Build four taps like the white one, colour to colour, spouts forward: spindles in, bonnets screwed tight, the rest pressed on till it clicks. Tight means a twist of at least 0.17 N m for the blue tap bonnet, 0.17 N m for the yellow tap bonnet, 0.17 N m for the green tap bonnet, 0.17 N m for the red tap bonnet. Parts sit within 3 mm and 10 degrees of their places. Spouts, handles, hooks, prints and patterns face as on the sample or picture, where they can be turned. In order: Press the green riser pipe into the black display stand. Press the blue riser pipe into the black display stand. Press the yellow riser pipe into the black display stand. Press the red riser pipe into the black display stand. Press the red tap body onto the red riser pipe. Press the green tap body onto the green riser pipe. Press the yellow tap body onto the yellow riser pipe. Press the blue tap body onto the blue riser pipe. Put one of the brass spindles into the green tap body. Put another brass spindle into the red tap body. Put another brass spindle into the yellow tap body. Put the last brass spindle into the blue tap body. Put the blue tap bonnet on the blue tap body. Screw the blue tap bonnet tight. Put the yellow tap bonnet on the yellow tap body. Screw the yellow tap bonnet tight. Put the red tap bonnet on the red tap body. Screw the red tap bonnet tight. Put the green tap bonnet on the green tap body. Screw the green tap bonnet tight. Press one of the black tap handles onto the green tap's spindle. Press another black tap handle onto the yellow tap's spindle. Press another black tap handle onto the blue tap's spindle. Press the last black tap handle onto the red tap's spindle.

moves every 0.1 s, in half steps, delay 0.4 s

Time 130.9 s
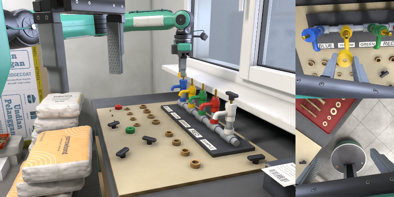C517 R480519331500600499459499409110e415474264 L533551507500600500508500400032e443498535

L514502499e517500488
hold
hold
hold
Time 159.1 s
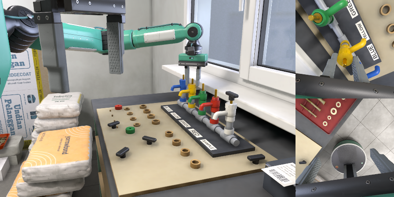C517 R480519331500600499459499409110e415474264 L544562508501600500414501552033e452517529

L496498500502554500500
L496498500502524500500
hold
hold
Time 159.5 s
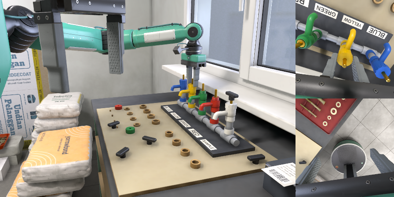C517 R480519331500600499459499409110e415474264 L544563508501600499461501592033e452517529

hold
hold
L496500500
L496502500
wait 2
L496502500502528500500
L496502500502552500500
L496502500502538500500
hold
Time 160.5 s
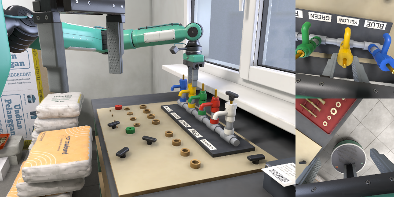C517 R480519331500600499459499409110e415474264 L544563507501600499477501597033e452517529

hold
L498498500500500500500
hold
hold
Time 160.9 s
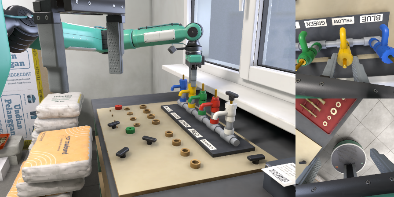C517 R480519331500600499459499409110e415474264 L544563507501600500500500600033e452517529

hold
L496498500500500500510
hold
hold
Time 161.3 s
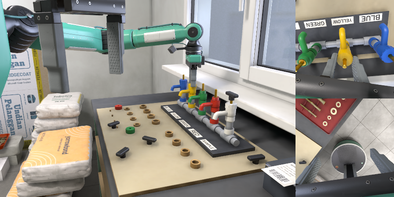C517 R480519331500600499459499409110e415474264 L544563508501600500501500600032e452517529

hold
L496494498
L496474500500502500500
L496450502
L482444504500498500503
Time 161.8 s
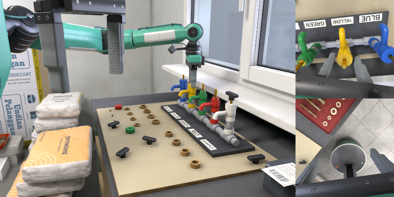C517 R480519331500600499459499409110e415474264 L544563508501600500501500600042e452517529

L463454510500494500500
L437480524500490500500
L417506530500486498500e419368544
L402524535500484498500
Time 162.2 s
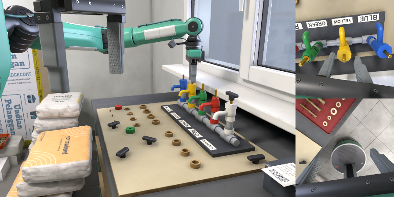C517 R480519331500600499459499409110e415474264 L543556508501600500501500600042e453516529

L392538540500480500500
L390546540498476500500
L390548540498476500500
L388548541500476500500
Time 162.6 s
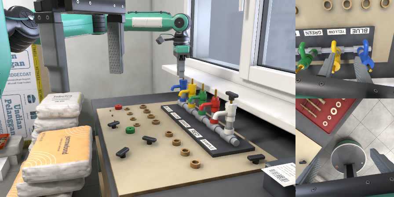C517 R480518331500600499459499409110e415474264 L529555513501600501493500600045e440496537

L388548541500476500500
L388548539500476500500
L390550540500478502500
L392550538500480502500
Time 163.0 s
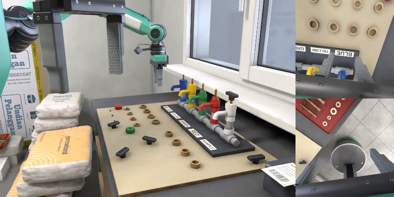C517 R480519331500600499459499409110e415474264 L505565522501600500476500597045e423471538

L396550536500480500500
L408546533500484500500
L427540527500488500500
L450532517500492500500
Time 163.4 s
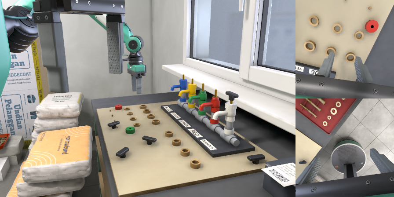C517 R480518331500600499459499409110e415474264 L481577531501600500459500591045e411461536

L471522507
L488512501e514502499
hold
L498498500
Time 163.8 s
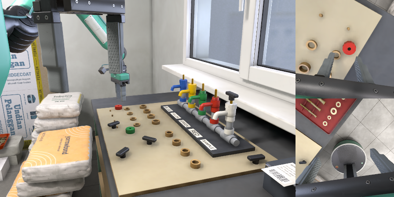C517 R480518331500600499459499409110e415474264 L463587537501600499449501586045e405458536

hold
hold
hold
hold
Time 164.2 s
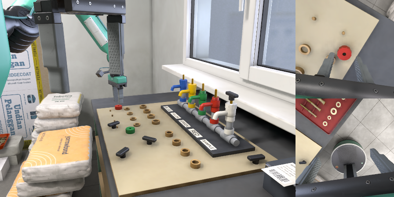C517 R480519331500600499459499409110e415474264 L461590538501600500448501585045e407458536

L500498498
hold
hold
L498498498
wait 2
